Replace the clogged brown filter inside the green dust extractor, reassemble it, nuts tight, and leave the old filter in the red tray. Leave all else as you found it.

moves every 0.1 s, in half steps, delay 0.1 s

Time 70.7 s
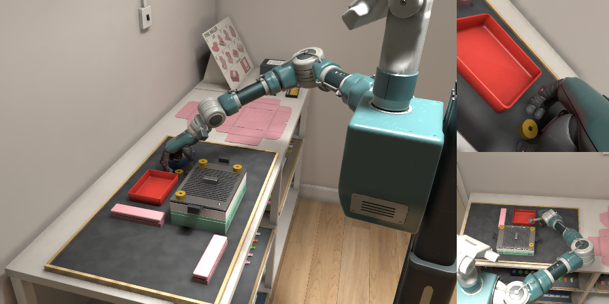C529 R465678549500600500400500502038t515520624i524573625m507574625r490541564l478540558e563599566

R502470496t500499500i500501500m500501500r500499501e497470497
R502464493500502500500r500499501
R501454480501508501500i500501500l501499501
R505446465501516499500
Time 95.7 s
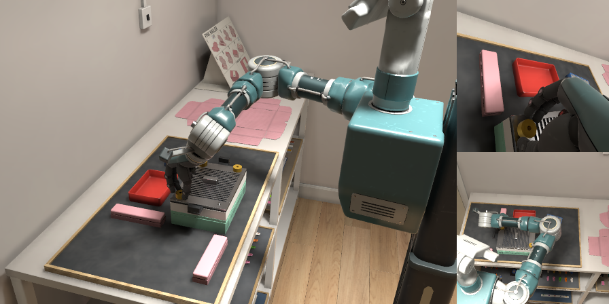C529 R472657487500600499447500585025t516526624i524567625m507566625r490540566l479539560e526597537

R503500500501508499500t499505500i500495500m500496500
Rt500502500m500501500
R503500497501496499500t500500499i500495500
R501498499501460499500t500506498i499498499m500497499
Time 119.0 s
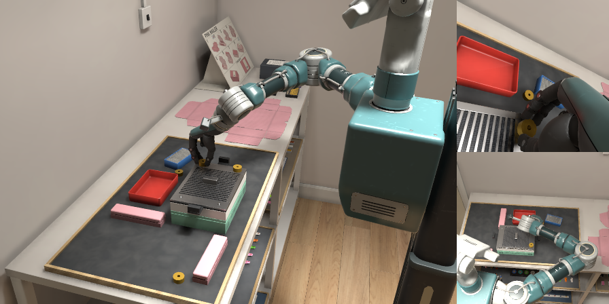C529 R485658530501600500410501543018t516529624i525561626m506562625r490540561l479540556e572598570

R497496500499404501500
R499496499499414501500r500500497l500500498
R499496499499424501500
R499496499499430501500r500501498l500501498
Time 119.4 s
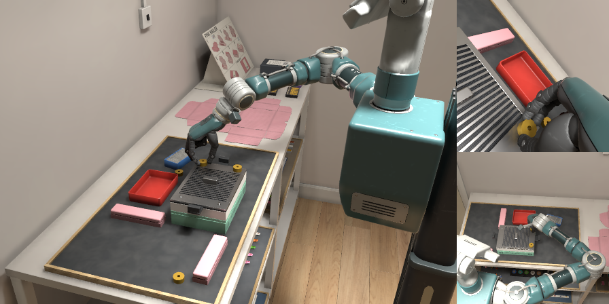C529 R485657530501600501402501480018t516529624i524561626m506562625r490540559l479540554e580598572

R500496497499432501500
R500496497499430501500
R502496496497430500500t499517495r499501499l500501498
R502498496497428500500
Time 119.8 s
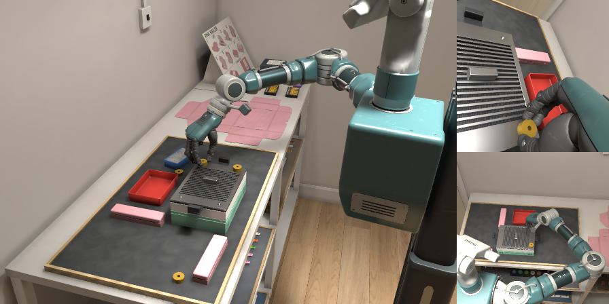C529 R485657530501600500425501434018t516529624i524561626m506562625r490541557l478541552e578601571

R502498496500414500500
R503498497500400500500t499513496i499491497m500495498r500501499e423472479
R501498499500390500500t500512497e408464469
R501498499500384500500t501515496r500502499
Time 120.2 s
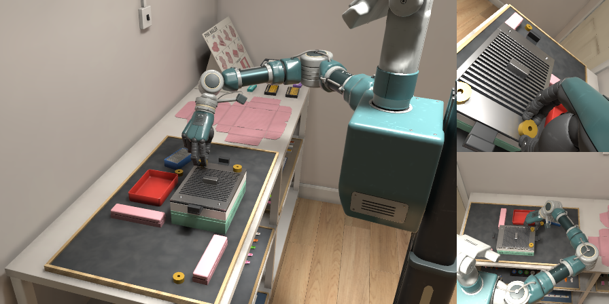C529 R485657530501600501487501401018t515529624i525561626m506563625r490542556l478541551e563598566

R501500499497380500500t501516495i498490497m500493498e398510448
R501500499499382499500t501518495
R501500499500408500500e428498453
R500500497501444499500t501515495i498491497
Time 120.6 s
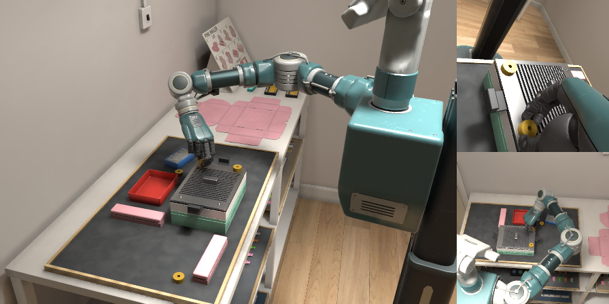C529 R485657530500600499563499422018t516529624i525561626m506562625r490543556l478541551e545599556

R503498497503482500500t500507498i499496499m500497499
R503498497503512500500t499500500i500501500m500501500
R503496497501552501500t499499500m500502500
R502496496501592501500t500499500i500502500m500502500e564500544
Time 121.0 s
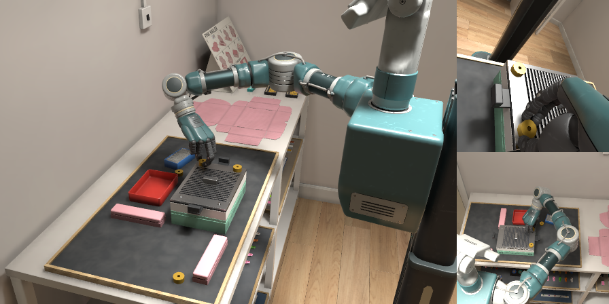C529 R485657530500600500556500417021t515527625i525562626m507564626r490543556l478541551e546599557

R502496496501614501500t500499500i500502500m500502500
R500496497500620500500t500497500i500504500m500504500e595494551
R500498497500616500500t500492500i499511500m500509500r500498503l500499504
R499498496501612501500i499511500r500499503l500499503
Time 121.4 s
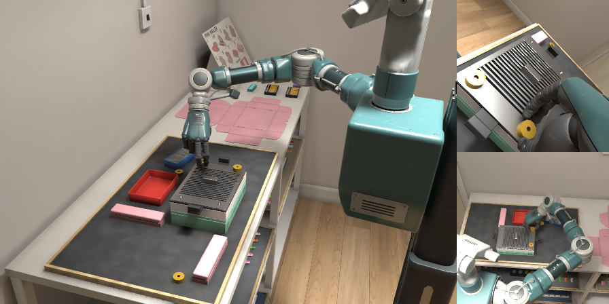C529 R485657530501600500474501403030t515523625i525567626m507569626r490543556l478541551e566597568

R499498496501602501500t500496500r500498506l501498506e576472522
R500496497500586503500r500499503l500500503e549462511
R499496499501574501500l500500503
R499498499501570501500r500498503l500500502
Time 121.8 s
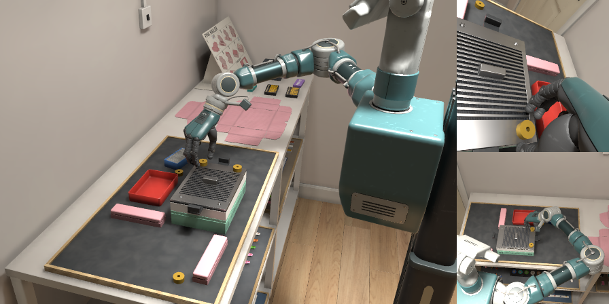C529 R485656530501600500424501435040t515519625i524575626m507574626r490541561l478540556e576592570

R499500499501568501500i500499500e513470499
R501500499500566500500r500499503e508486500
R501498499500566500500l501500501e501514501
R500500500501574501500r500501501e496542504
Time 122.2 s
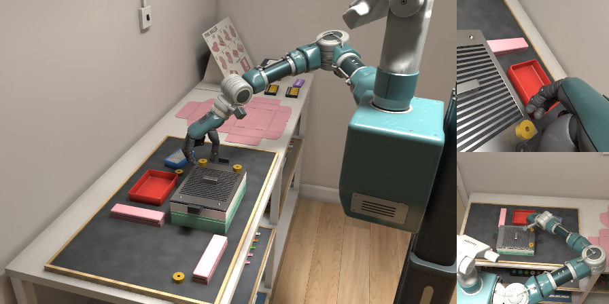C529 R485656530501600500401501486040t515519625i524574626m507574626r490539565l478540558e579588571

R500500500501586501500r500501501e477562499
R501500499501596501500t500504500i500495500m500497500l500499501e455554493
R503500497501606501500t500506500i500492500m500494500r500500501
R502502496501616501500i500492500e406510470
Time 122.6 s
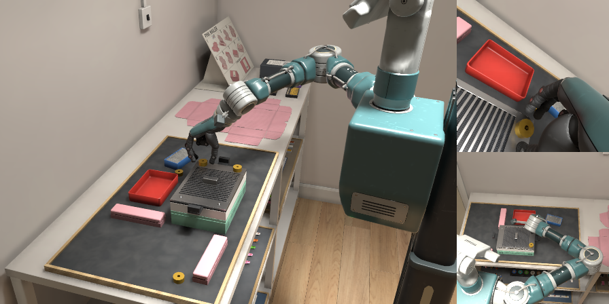C529 R485656530500600500416501554033t515522625i524570626m507571626r490540566l478539559e570598569

R500506494501620499500t500505500i500492500m500494500
R500504497501612499500t500505500i500492500m500494500e404514453
R502502496501570499500t500505500i500492499m500494500
Rt500503500i500492499m500494500
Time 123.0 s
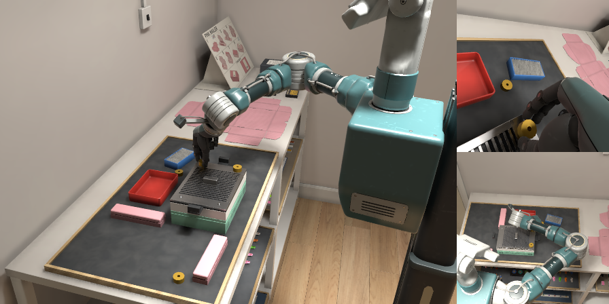C529 R484657530500600500474500597021t514527625i524561626m507564626r490540566l478539560e552600561

R504500499501504499500t501504499i499495499m500498499
Rt502511497i498493498m499496498r500501498l501501498
Rt502518495i497491497m499494497r500500497
R502500496500492497500t502519494i498489496m499493497l501500497
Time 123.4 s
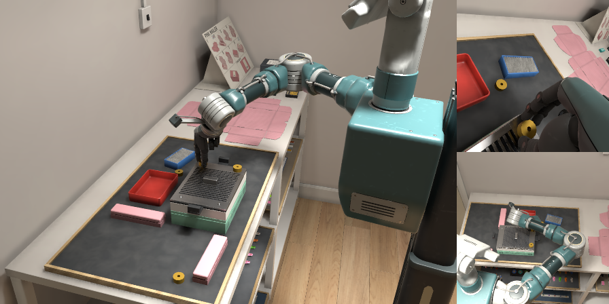C529 R485658530500600500476500597018t515528625i524560626m506562625r490540564l479539558e551600561

R503500497500450497500r500500497l501500497
R503500497499406499500m500493497r500500497e578484542
R503498497499384499500i497489496r500500497l500500498
R501498499500382500500t501517495r500500497l500500498
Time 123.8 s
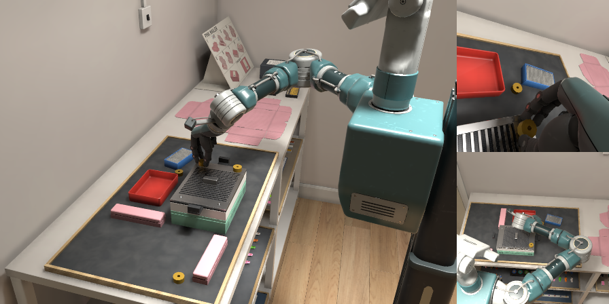C529 R485658530501600500426501568017t516529624i525560626m506562625r490540561l479539555e565598567

R499498499499392501500
R499498499499402501500t500517495r500501497l500501498
R499498499499410499500
R500498497499420499500
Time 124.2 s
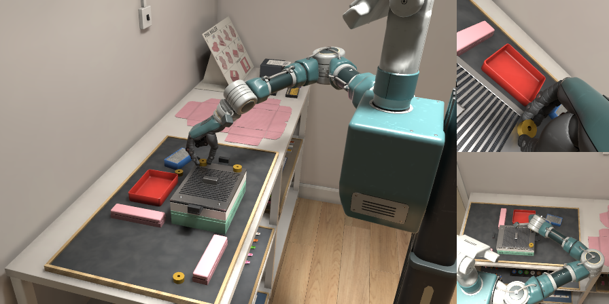C529 R485657530502600501400502499017t516529624i524561626m506562625r490541558l479540553e579598571

R500498497499428501500t499517495r499501499l500501498
R500496497499432501500
R502498496499432501500
R502498496497430500500r500501499
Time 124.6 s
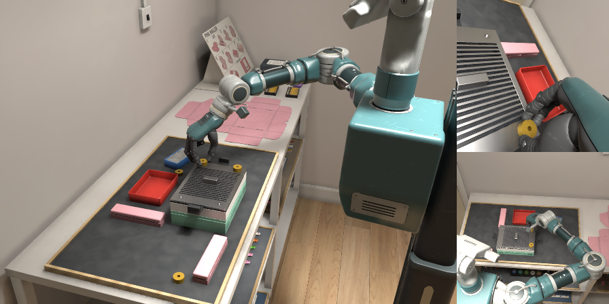C529 R485657530501600501414501449017t514529624i524560626m506562625r490541557l478541551e580599571

R502498496497430500500
R502498496500420500500
R503498497500404500500
R501500499500392500500e412466473
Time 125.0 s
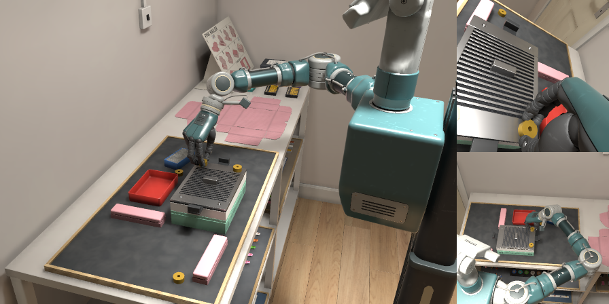C529 R485657530501600500450501413017t514529624i524560626m506562625r490542556l478541551e574603570

R501500499500386500500
R501498499500382500500e400486452
R501500499499380499500
R499500499500394500500
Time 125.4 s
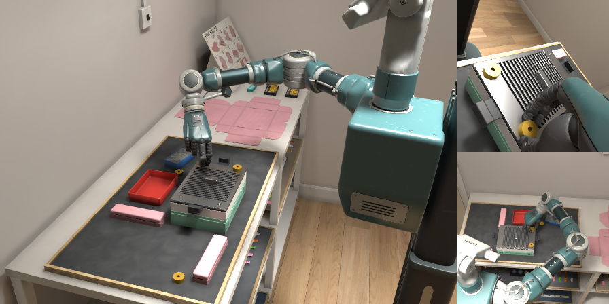C529 R485657530500600499533499406017t514528624i524560626m506562625r490542556l478541551e555599562

R500500497501430499500e446494463
R500500497503466500500t501511498i499493498m500496499
R500498497503500500500t500502500i500499500m500499500
R500496497503536500500t499499500i500501500m500501500
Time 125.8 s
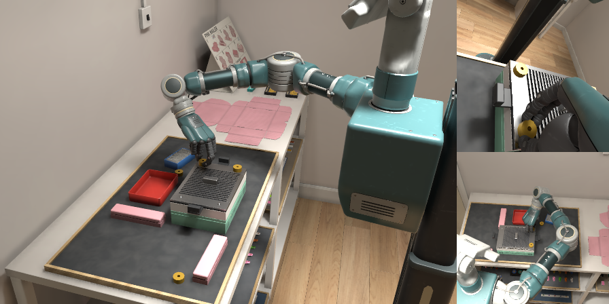C529 R485657530501600499568499427019t515528625i524560626m506562625r490542556l478541551e543598555

R500496497503578500500t499499500i499501500m500502500
R502496496503606500500t499498499i499502499m500502499e581498553
R503496497501618501500t500498499i499502499m500503499
R503496497501618501500t501494499i500510499m500507500r500499502l500499501
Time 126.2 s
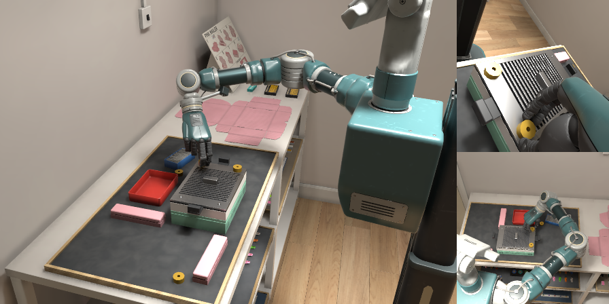C529 R485657529501600500504500400024t513525624i524563626m506565625r490542556l478541551e559598564

R500498497501614501500t501492500i500512500m500510501r500499504l500499503e594482535
R499498496501608501500t501495501l501498506
R499498496501592501500t501498500r500499506e558464514
R499498499501578501500
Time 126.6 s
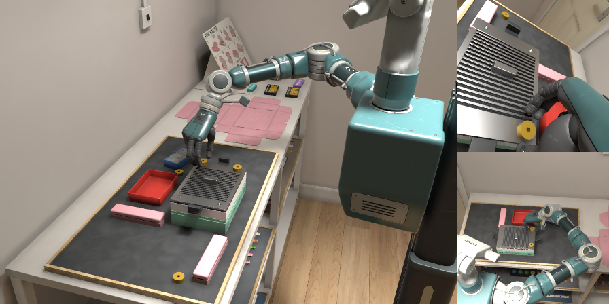C529 R485656529501600500432501426041t514518625i524574626m506574626r490541561l479539556e575593570

R497498500501572501500r500500504l500500502
R500500500501568501500r500500502l500500502
R501500499501566501500r500500502
R501498499500566500500l500500502e506512503
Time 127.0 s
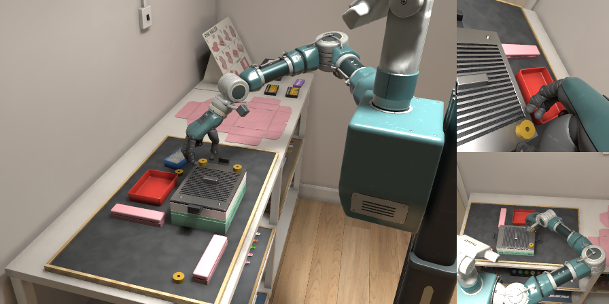C529 R484656530501600500405501469041t515519624i524575626m506574626r490540565l479539558e579587570

R501498499500570500500e497538503
R500500500501582501500e484558501
R500498497501592501500i500498500m500499500
R501500499501602501500t500504501i500494500m500494500
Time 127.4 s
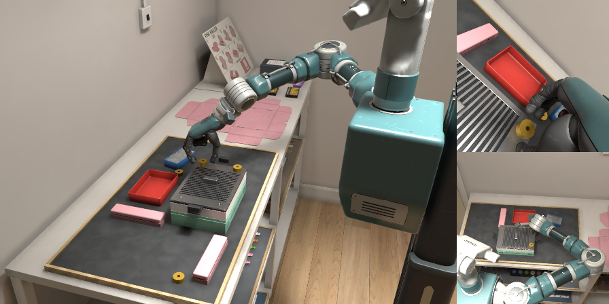C529 R485656530501600500402501519041t515519624i524575626m506574626r490540566l478539560e578594571

R502502496501612501500
R502504496503618500500t500505501i500494500m500494500
R500504497501618499500t500506500i500494500m500494500
R502504496501588499500t500506500i500494500m500494500e429532463
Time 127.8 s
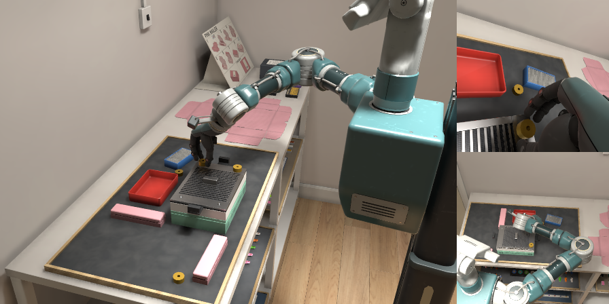C529 R485657530500600499458501591028t515524625i524567626m506567626r490540566l478539560e556599563

R503502497503542497500t500507500i500494500m500494500
Rt500506500i500494500m500499500
R503500497t500501499i500493499
Rt500507498i499497499m500496499l501500499
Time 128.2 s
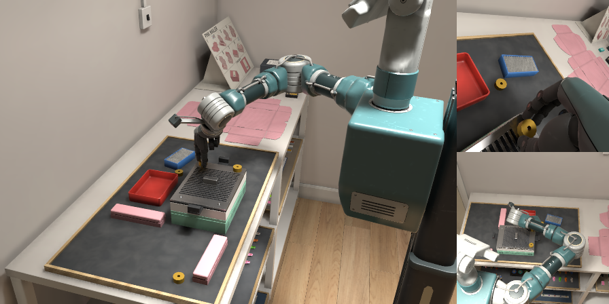C529 R485657530500600500476500597020t516528625i524562626m506564626r490540566l478539560e551602560

R502500496500468500500t500514496i499494497m500493497r500500497l501500498
R503498497500420500500t501520494i498491497m500491496l501500497
R503498497499390499500t501514496i499493497m500493497r500500497
R501496499499382499500t500514496r500500497l501500497e603482543
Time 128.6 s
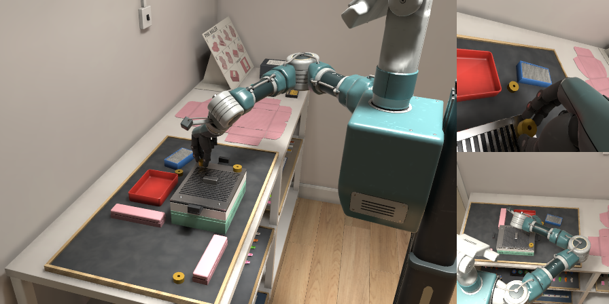C529 R485658530501600500433501574018t516530624i524562626m506562625r490540563l479539557e563601566

R499496499499386501500t500515495i498491497m500493497r500500497
R499496499499398501500t500517495i498490497m500492497r500500497l501501498
R499496499499406501500t500518494r500500497l500500498
R497496497499416501500l500500498
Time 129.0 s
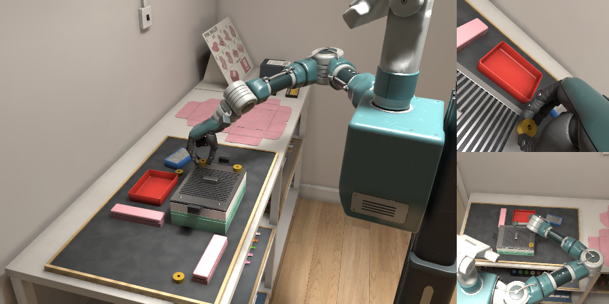C529 R485657530502600500400502505018t516530624i524562625m506562625r490540560l479540554e579599571

R500496497499428501500r500501497l500500498
R499496496499432501500
R500496494499430501500
R500496494499428501500r499501499l500501499
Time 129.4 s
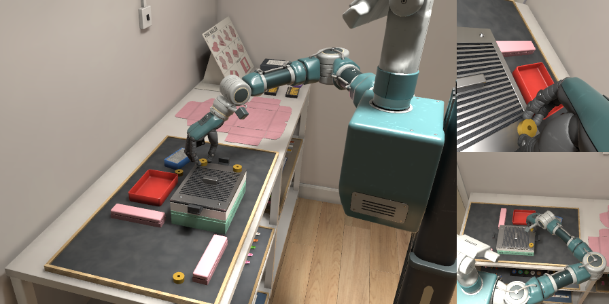C529 R485657530501600500409501459017t516529624i524561625m506562625r490541557l479540552e581599572

R503496494500428500500
R503498494500422500500
R503498494499408499500r500502499l500501499e437472485
R504498496499396499500e417468476
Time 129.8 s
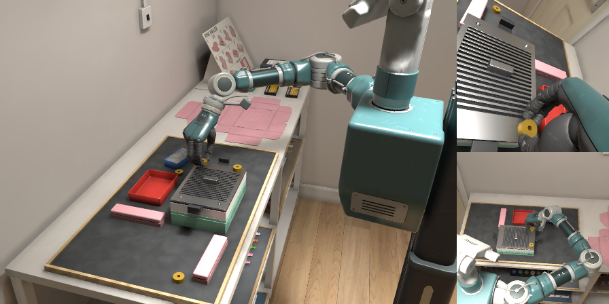C529 R485658530501600500445500416017t515529624i524561625m506562625r490541557l478541551e575602570

R503498497500388500500
R503498497499382499500e399508455
R503500497499380499500
R501500499500386500500
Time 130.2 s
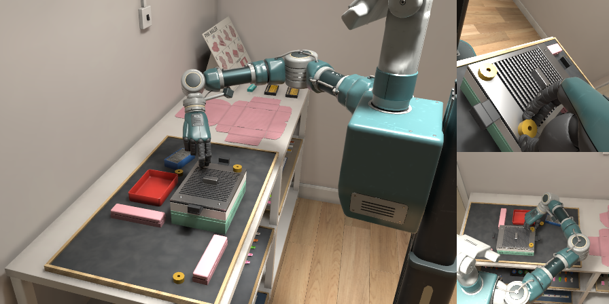C529 R485657530500600500537500407018t515529624i524561625m506562625r490543556l478541551e551599560

R503500497501418499500e438498457
R503500497501456499500t500514496i499494498m500494497
R503498497501490499500t500505499i500498499m500498499
R503496497503522500500t499500500i500501500m500501500
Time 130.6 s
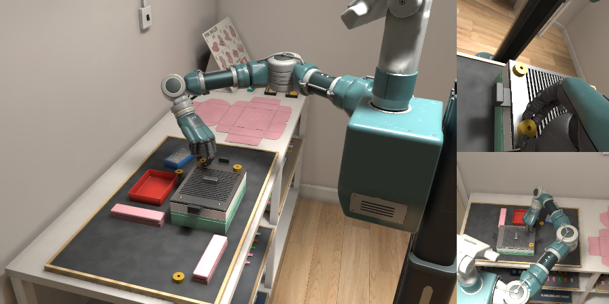C529 R485657530500600499570499428018t516529624i524561625m506562625r490543556l478541551e543599555

R503496497503566500500t500499500i500501500m500502500
R503494497503602500500t500499500i500502500m500502500e574500549
R503494497501616501500t501499500i500502500m500503500
R503496497501618501500t501496499i500507500m500506500r500499501l500499501e599492550
